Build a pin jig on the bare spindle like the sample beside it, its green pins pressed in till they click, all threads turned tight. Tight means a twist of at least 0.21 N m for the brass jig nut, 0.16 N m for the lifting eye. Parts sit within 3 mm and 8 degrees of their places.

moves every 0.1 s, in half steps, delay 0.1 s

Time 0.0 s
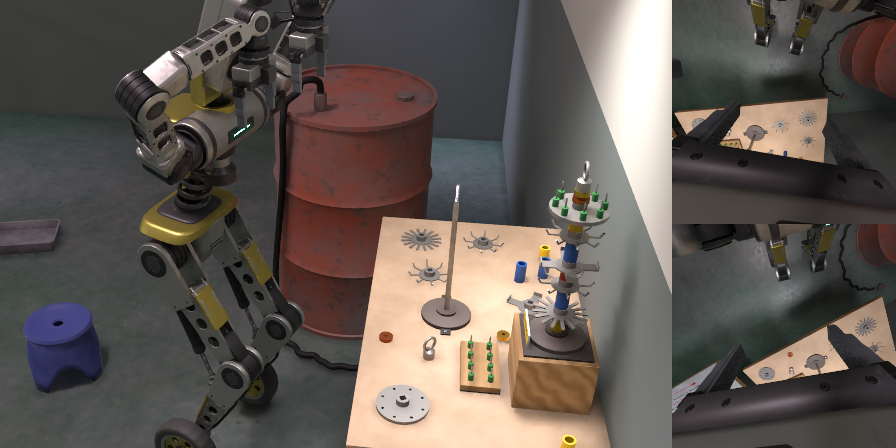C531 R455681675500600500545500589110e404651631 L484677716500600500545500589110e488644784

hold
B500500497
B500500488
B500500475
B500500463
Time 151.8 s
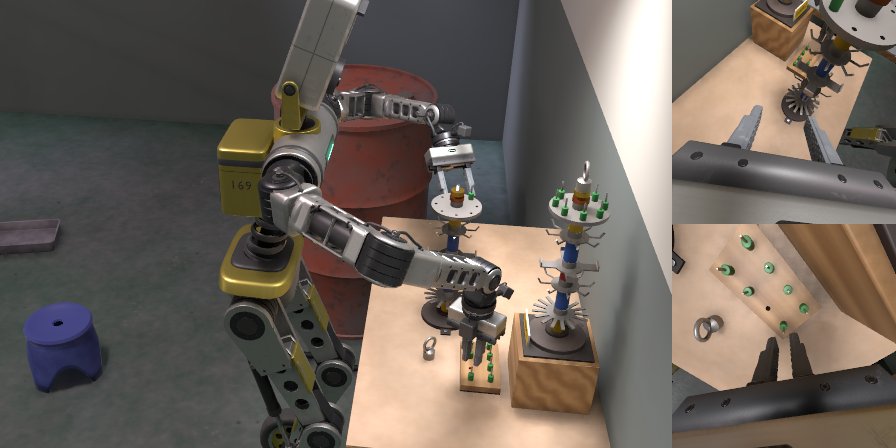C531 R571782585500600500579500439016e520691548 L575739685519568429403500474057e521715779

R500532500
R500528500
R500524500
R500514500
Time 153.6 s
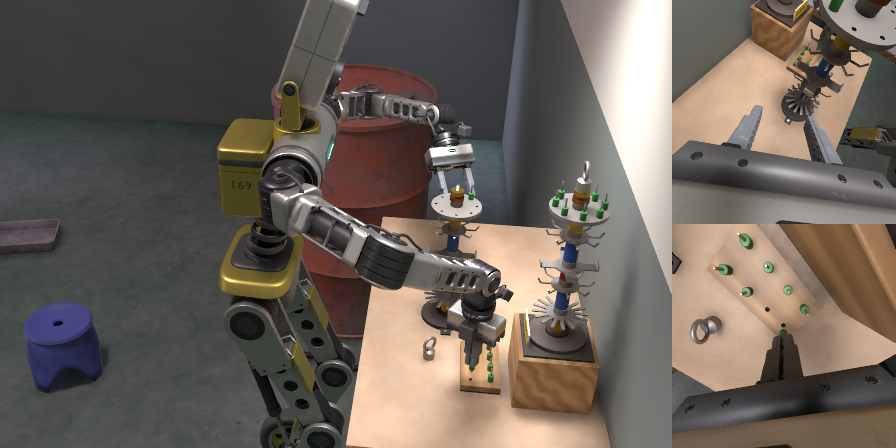C531 R571781585500600500579500439002e520692547 L575739685519568429403500474057e521715779

R502434528499496502500
R504418545500492500500
R505410554500492500500
R505408556499492502500
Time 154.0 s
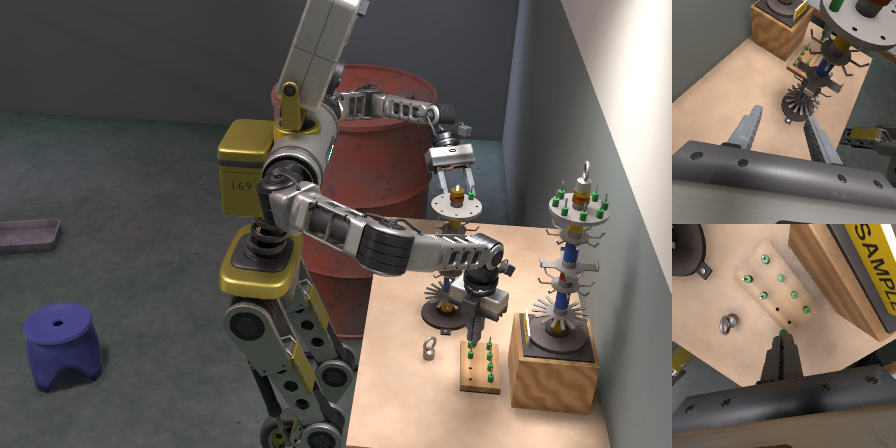C531 R572767591500600500581500441002e520685548 L575739685519568429403500474057e521716779

R505410556499492502500
R505410556500492500500e516452530
R506412558500494500500
R506412560500494500500
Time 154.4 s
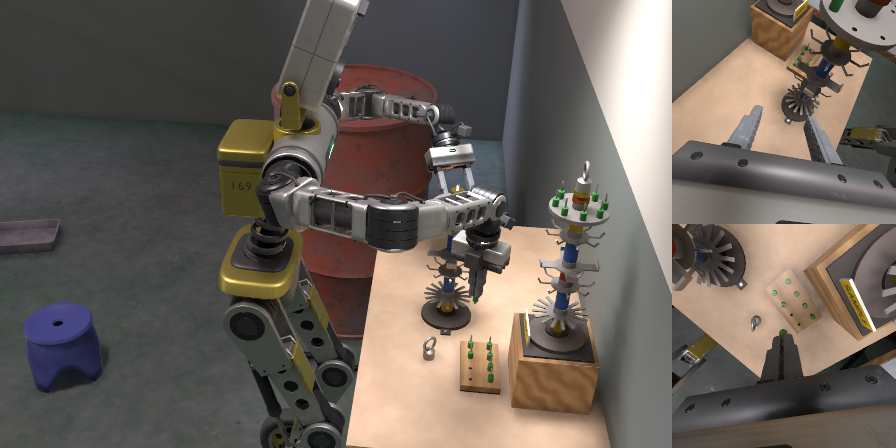C531 R573747603500600500584500446002e523676554 L575739685519568429403500474057e521716779

R506412560500494500500
R506412560500496500500
R503414561499496502500
R505414562500494500500
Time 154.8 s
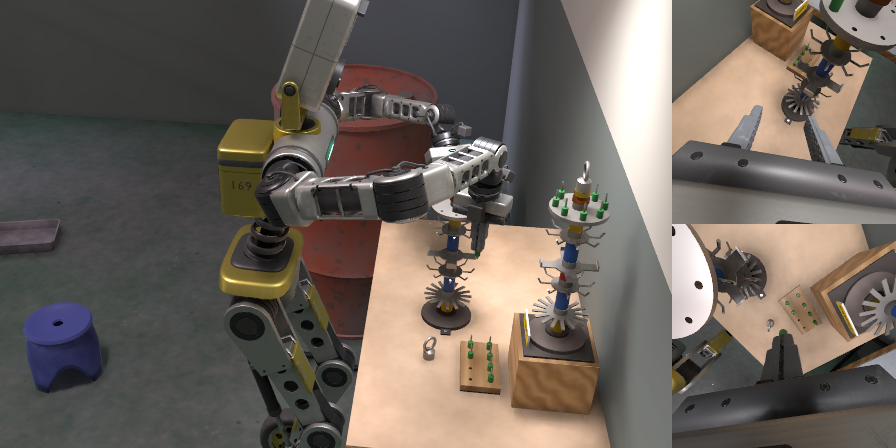C531 R574727617500600500587500450002e527667562 L575739685519568430403500474057e521715779

R506416564500494500500
R507422569500494500500
R511436578500490500500e516466573
R513450583502486499500
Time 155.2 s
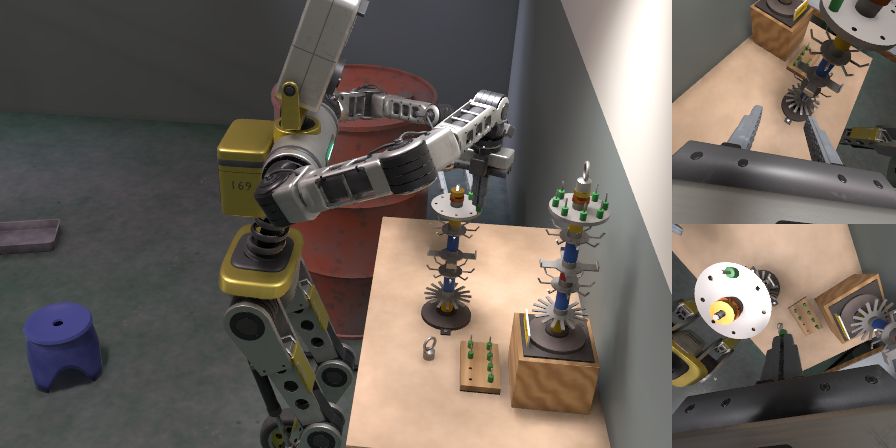C531 R575708631499600499589500454002e531659575 L575739685519568430403500474057e521715779

R511480563502490499500
R506508537501494498500
R504526516
R501532504
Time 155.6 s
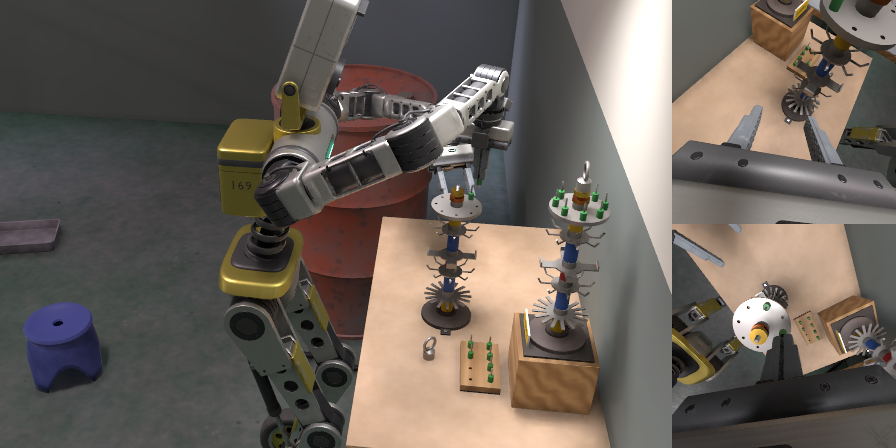C531 R577703645500600500592500461002e534656587 L575739685519568429403500474057e521715779

R500540500
R501542498
R500526500
R500508500
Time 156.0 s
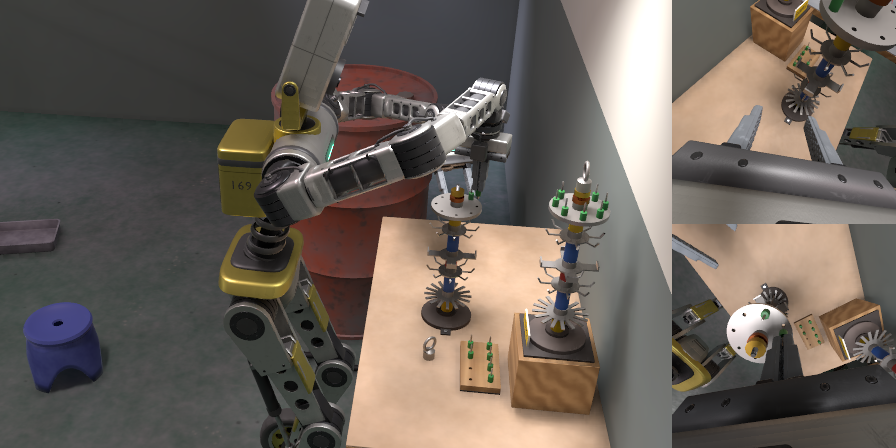C531 R577711646500600500592500461002e536659586 L575739685519568429403500474057e521715779

hold
hold
R501512498
R501522498
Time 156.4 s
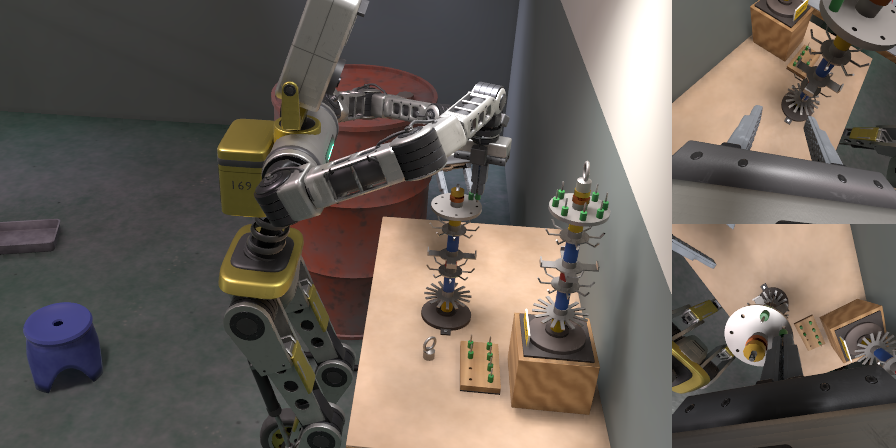C531 R577713646500600500592500461002e536659586 L575739685519568429403500474057e521715779

R500526500
R500524500
R500528500
R501534498
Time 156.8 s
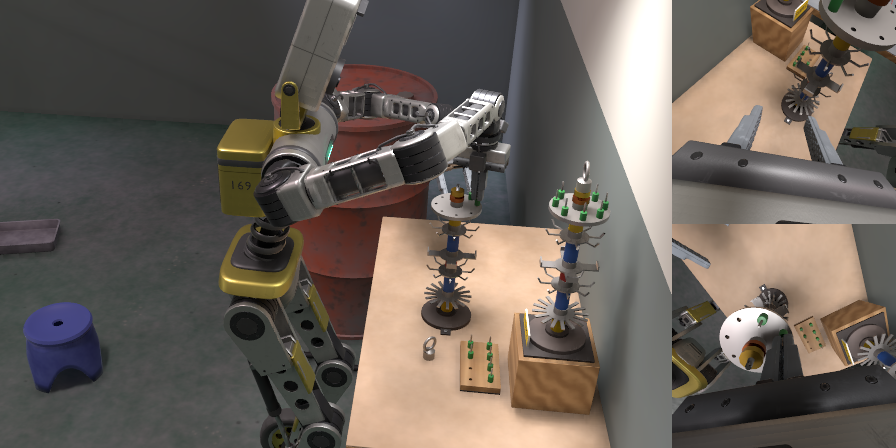C531 R577716646501600500592499461002e537661585 L574738685519568429403500474057e521715779

R500530500
R501524498
R501514498499498504500
R501504498
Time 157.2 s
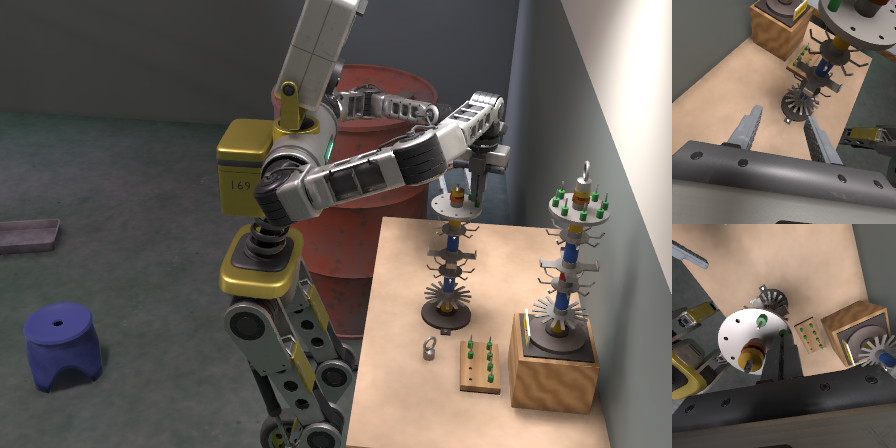C531 R577717646501600501592499461002e537662585 L574739685519568429403500474057e521715779

R500502500
hold
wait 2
R501500498500500500514
hold
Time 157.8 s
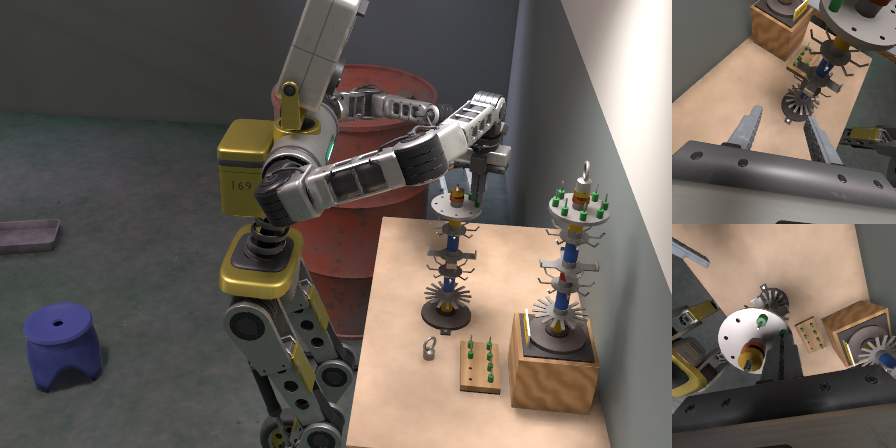C531 R577717646500600500592500461002e537662586 L575739685519568429403500474057e521715779

hold
hold
R499490502
R499470502
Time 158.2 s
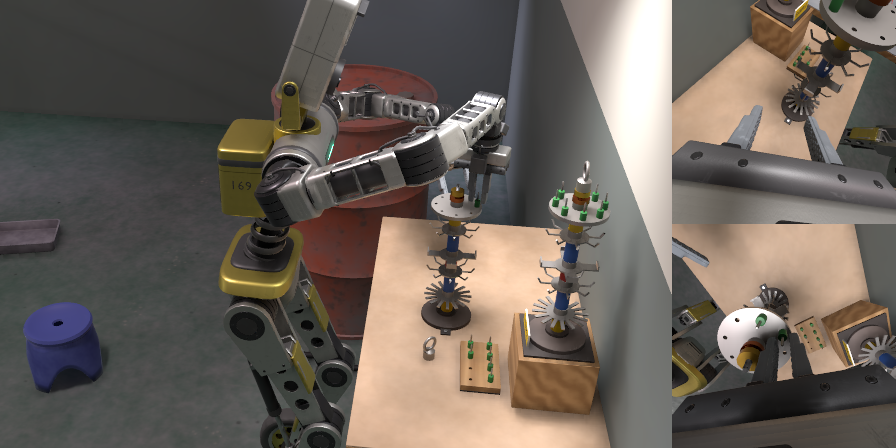C531 R577717645500600500592500461016e537662585 L575739685519568429403500474057e521715779

R500456500
R500458500
R502466494
R503472482
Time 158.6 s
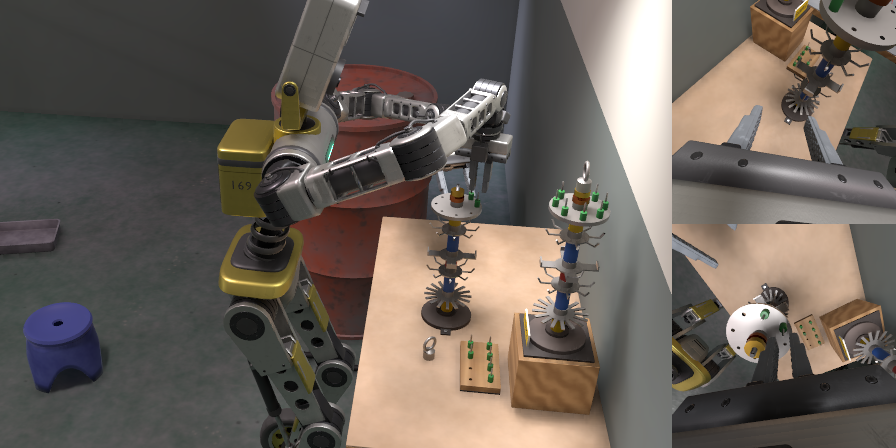C531 R577709646500600500592500461016e536659586 L575739685519568429403500474057e521715779

R505490460e488492476
R509520432
R506550421
R501572423500498500500
